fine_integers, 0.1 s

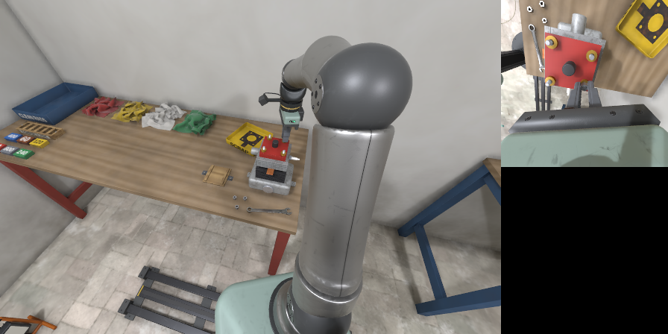R 535 -81 220, 0 0 -100, 99 -14 0, 12. Head -10 48. Camera 10 137 679, 65 -11 -75, -17 -99 0
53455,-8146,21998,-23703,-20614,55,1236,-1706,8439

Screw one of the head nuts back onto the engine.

53468,-8140,22023,-27916,-14385,52,34,-1730,8437
